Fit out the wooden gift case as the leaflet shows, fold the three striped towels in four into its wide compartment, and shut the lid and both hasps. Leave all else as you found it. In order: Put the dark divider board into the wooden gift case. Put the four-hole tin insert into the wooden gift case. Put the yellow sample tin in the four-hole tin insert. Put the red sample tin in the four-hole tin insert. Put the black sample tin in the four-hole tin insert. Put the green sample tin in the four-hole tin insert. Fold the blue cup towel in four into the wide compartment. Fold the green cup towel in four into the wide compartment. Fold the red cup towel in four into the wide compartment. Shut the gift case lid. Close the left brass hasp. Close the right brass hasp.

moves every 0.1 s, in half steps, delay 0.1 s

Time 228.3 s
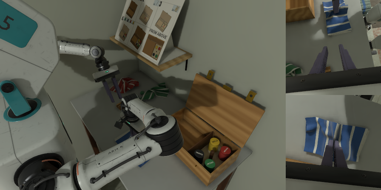C539 R481692395500600500432500573005e509597330 L456665443529587459419500441035e362598474

R500458500
R500458500
R500458500
R500458500
R500458500
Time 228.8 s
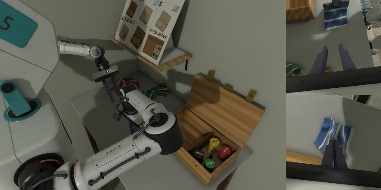C539 R481680395500600500431500573005e509592328 L456665443529587459419500441035e362598474

R500458500e493472492
R500458500
R500458500
R500458500
R500462500
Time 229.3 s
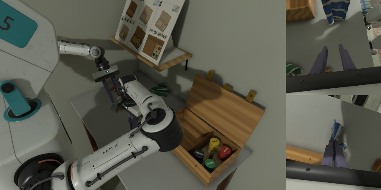C539 R481668395500600500431500573005e507585326 L456665443529587459419500441035e362598474

R500470500
R500478500
R500486500
hold
hold
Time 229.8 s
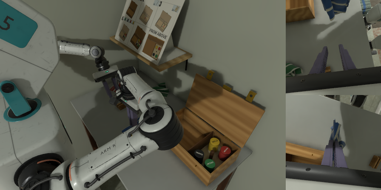C539 R481661395500600500432500573005e506582324 L456665443529587460419500441035e362598474

hold
R500500500
hold
hold
hold
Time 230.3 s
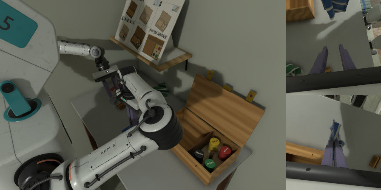C539 R481660395500600500432500573005e506582325 L456665443529587460419500441035e362598474

hold
hold
hold
hold
hold
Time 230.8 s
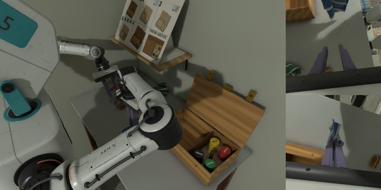C539 R481660395500600500432500573005e506582325 L456665443529587460419500441035e362598474

hold
hold
hold
hold
hold
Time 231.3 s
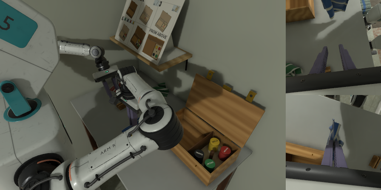C539 R481660395500600500432500573005e506582325 L456665443529587460419500441035e362598474

hold
hold
R504494500
R508488499500502500500
R514478499502502500500
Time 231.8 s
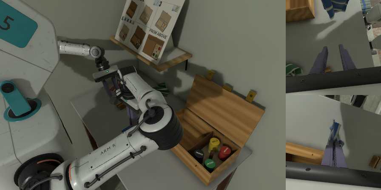C539 R481660395500600500431500573005e506582324 L456665443529587459419500441035e362598474

R518470499502502502500
R524462498502502502500
R528458500504504502500
R530460500
R534464500502502502500
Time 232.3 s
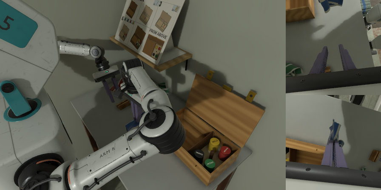C539 R487651395499600503434497575005e507580320 L456665443529587459419500441035e362598474

R538470503502502504500
R545478507504504504500e501498492
R551490511504504502500e502500496
R555496512504504502500
R557500512
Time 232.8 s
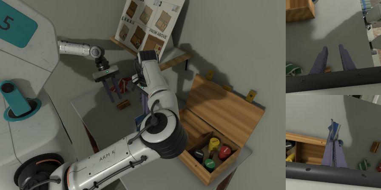C539 R498644396496600506436493576005e508580317 L456665443529587460419500441035e362598474

R559500514502502502500
R557500514504504502500
R557498514504504502500
R557498512504502502500
R557500514504502502500
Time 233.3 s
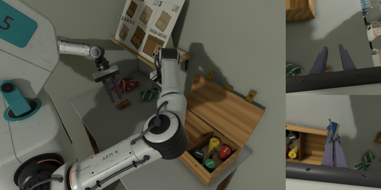C539 R514644400493599509438489578005e509584320 L456665443529587460419500441035e362598474

R557500514502504502500
R557500514502504500500
R557498514504504500500
R557500512504504502500
R549504515
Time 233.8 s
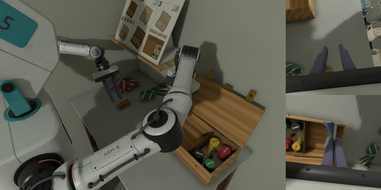C539 R530644404491599512441485579005e508588327 L456665443529587460419500441035e362598474

R537512516502502500500
R523520517
R513528515
R503534516
R497538516502500500500
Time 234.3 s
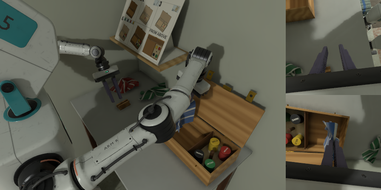C539 R539648408490599513442483580005e505593337 L456665443529587460419500441035e362598474

R493538516
R493536516
R493536514
R495534510
R495532508
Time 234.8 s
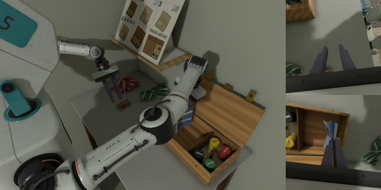C539 R537658412490598514442483580005e505598339 L456665443529587460419500441035e362598474

R497530508
R495526508
R496522506
R496516504
R498510502
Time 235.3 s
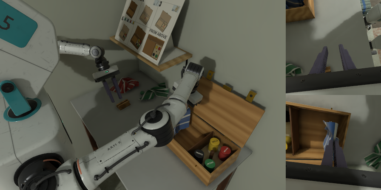C539 R536666414490598514442483580005e505602340 L456665443529587460419500441035e362598474

hold
hold
R500500500
hold
hold
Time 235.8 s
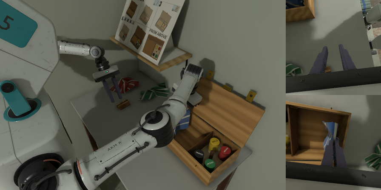C539 R536667415490598514442483580005e505602340 L456665443529587460419500441035e362598474

hold
hold
hold
hold
hold
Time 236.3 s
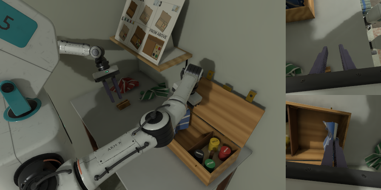C539 R536667415490598514442483580005e505602340 L456665443529587460419500441035e362598474

hold
hold
hold
hold
hold
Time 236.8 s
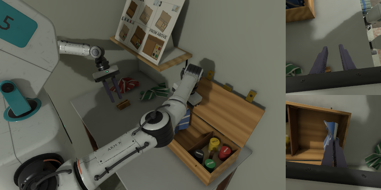C539 R536667415490598514442483580005e505602340 L456665443529587460419500441035e362598474

hold
R502502498
R504506494
R507510489
R511512485
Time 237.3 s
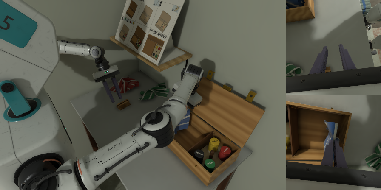C539 R536668414490598514442483580005e505603339 L456665443529587459419500441035e362598474

R513514481
R515516477
R517516477
R517516477
R515518479e507498486
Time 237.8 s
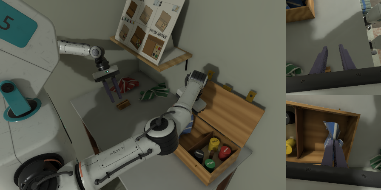C539 R540672409490598514442483580005e508604335 L456665443529587459419500441035e362598474

R515518479e507502486
R515518479e509510487
R513522481e507510487
R513524483
R513524483
